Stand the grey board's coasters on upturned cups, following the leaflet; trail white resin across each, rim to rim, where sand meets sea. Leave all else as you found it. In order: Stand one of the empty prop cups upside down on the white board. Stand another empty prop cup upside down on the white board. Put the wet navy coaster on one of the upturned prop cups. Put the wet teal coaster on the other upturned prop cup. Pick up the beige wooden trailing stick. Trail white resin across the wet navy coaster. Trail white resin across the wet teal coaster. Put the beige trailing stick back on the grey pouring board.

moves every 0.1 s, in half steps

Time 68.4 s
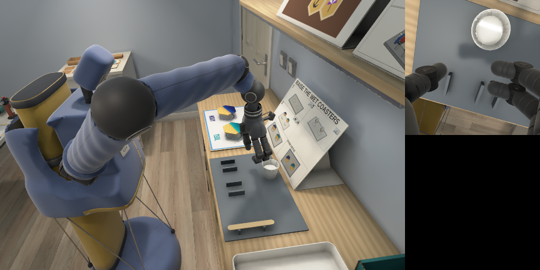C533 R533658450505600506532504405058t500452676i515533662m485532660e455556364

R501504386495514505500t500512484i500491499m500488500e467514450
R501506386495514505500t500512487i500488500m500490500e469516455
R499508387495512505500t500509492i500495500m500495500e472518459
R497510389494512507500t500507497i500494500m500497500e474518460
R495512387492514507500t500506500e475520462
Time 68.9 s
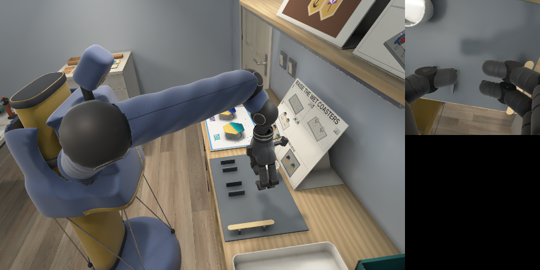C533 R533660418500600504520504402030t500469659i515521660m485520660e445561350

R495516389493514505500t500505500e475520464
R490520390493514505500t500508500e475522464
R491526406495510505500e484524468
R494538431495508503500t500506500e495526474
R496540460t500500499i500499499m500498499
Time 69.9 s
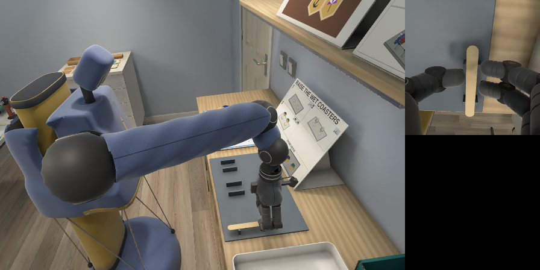C533 R531674388495600500508500400017t500479659i515519660m485519660e439570339

hold
R500500502
R500504502
R500506502
R500506502
R500506502
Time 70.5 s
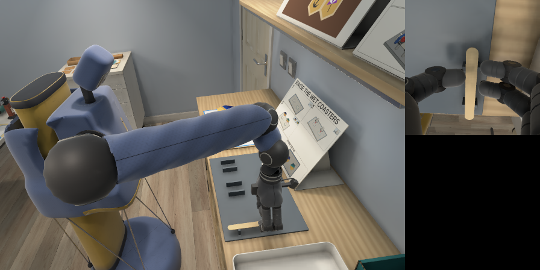C533 R532675388495600500508500400017t500479659i515519660m485519660e440570339

R499508504
R499508504
R500508502
R498508502
R498508502
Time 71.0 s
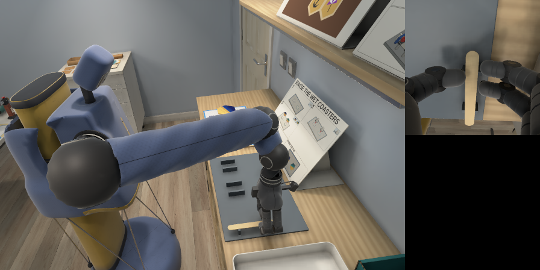C533 R532678388495600500508500400017t500479659i515519660m485519660e441572339

R498508502
R498508502
R498506502
R498496502
hold
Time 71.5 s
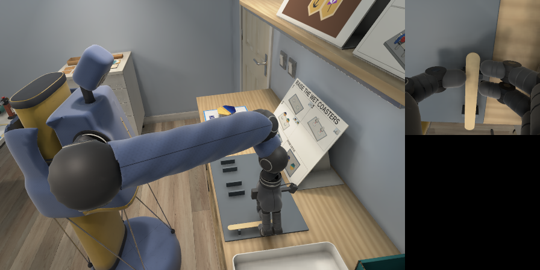C533 R532680389496600500508500400016t500480657i515519660m485519660e441573338

Rt500499501
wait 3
Rt500504500i500495500m500496500
hold
Rt500504500m500495500
Rt500503500i500495500m500495500
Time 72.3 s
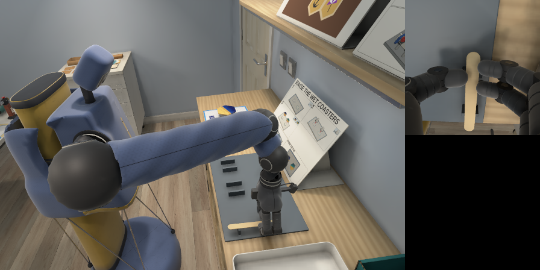C533 R532680389496600500508500400011t500482658i515516660m485516660e441573338

Rt500500499i500499500m500499500
Ri500499499m500499499
hold
Rt500502499i500498499m500499499
hold
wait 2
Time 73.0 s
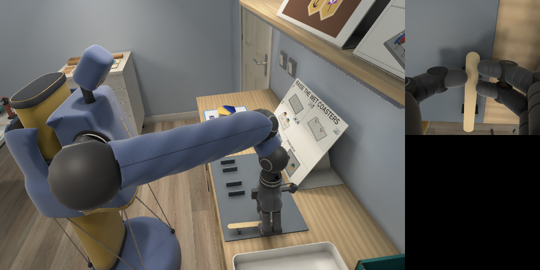C533 R532680388495600500508500400011t500482658i515515660m485515660e441573338

hold
R498496502
hold
hold
R498490502
R498480502
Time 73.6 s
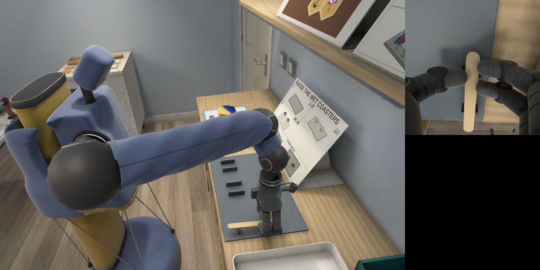C533 R532679388495600500508500400011t500482658i515515660m485515660e441573338

R497462504
R500448508500500498500
R509442524502498490500t500502500
R520444543504498482500
R526450561503498474500i500499500e483492494
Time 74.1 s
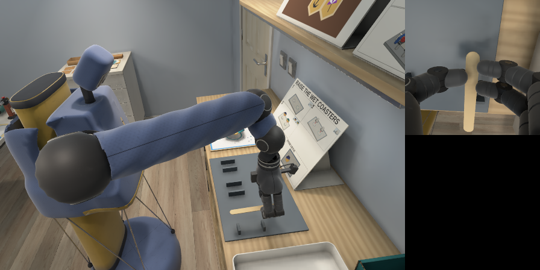C533 R535665395505600501509501400011t500482659i515515660m485515660e437569339

R532456574505496468500e483498492
R535458579505496466500e486504489
R535460577507498467500e490508488
R537460579507496465500e500524482
R535460579507496465500e509538477
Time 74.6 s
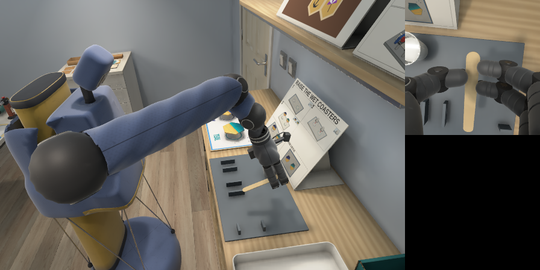C533 R546655416535593506513502401010t500482659i515515660m485515660e436568338

R535460577507496465500
R535460577505496464500
R535460579505496464500
R536462581506496462500e514500509
R537462579506498462500
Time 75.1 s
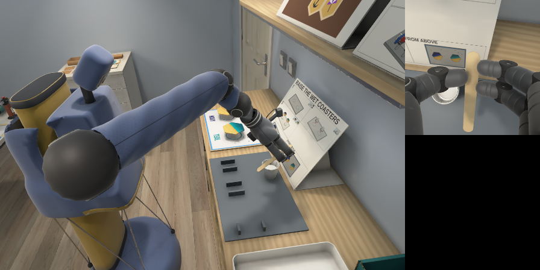C533 R557644437563577511517501401010t500482659i515515660m485515660e440569340

R535466577505498464500
R531480568504496470500
R524496552503498476500
R512510531501498484500e518512504
R501516513502498492500e508514493
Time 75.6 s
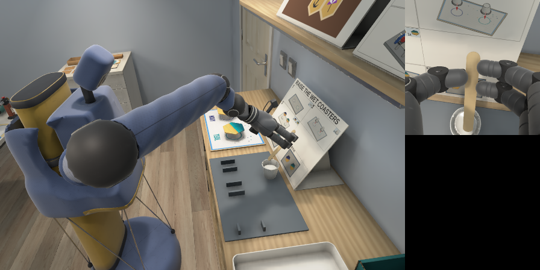C533 R564642451577562514519499402010t500482659i515515660m485516660e447568346

R498510502
hold
hold
hold
hold
R497502505
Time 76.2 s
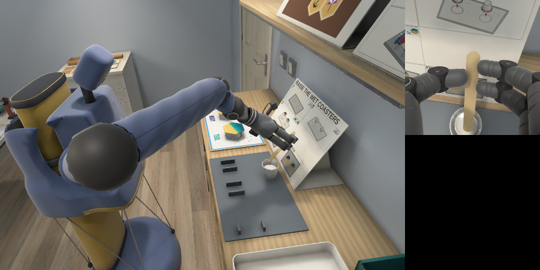C533 R564643451577561515519500402010t500482659i515515660m485516660e447569345

R494512509
R494526509
R495536505
R497542504
R498542502e511520494
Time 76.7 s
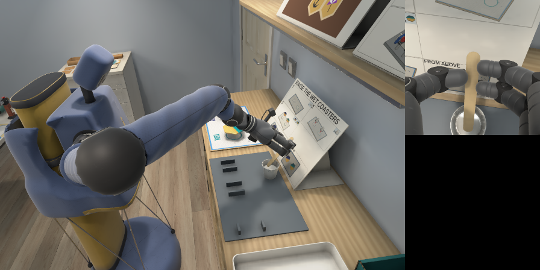C533 R564651452577561515519500402010t500482659i515515660m485516660e451573345

R498532502e509516496
R495516503
hold
R498498502
R500486502
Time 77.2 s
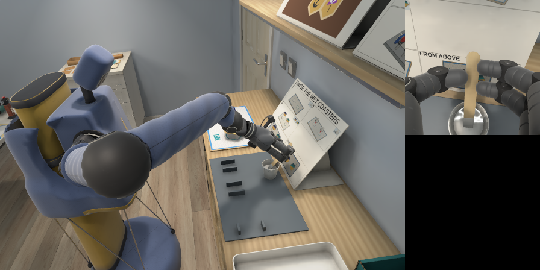C533 R563656452578561515519500402010t500482659i515515660m485516660e452574345

R500474502
R498458502
R497446504
R496442511e484476509
R495450525498498502500
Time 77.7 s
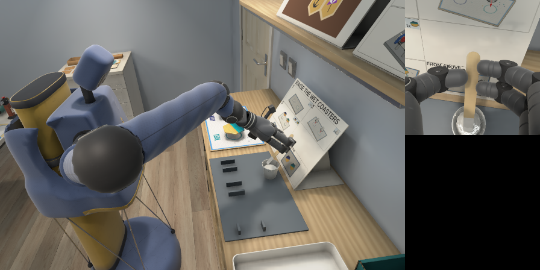C533 R563647452577561515519500402010t500482659i515515660m485516660e449569346

R492468558497498504500
R488492585498496508500
R487504603496494507500e545462577
R484504607496494507500e544460585
R479502610496494507500e544468585
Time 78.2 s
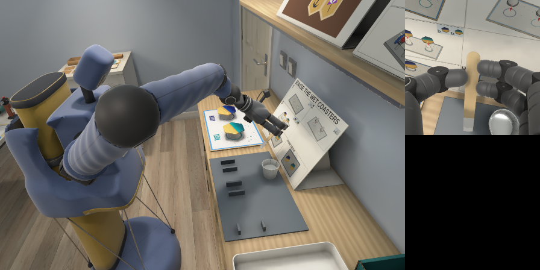C533 R561643472574566516523499403010t500482659i515515660m485516660e457558365

R479502610498494508500e542474584
R480502608498494508500e539476586
R480502608498494510500e537480587
R477502610498492510500e533484587
R475502609496492507500
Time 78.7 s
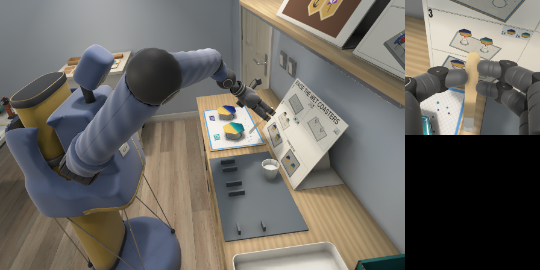C533 R556645501567572518528499404010t500482659i515515660m485516660e467550390

R475502609496492507500
R476504607498494508500
R476504605498494508500e523494586
R474504607498492508500e519494588
R473502609498492508500
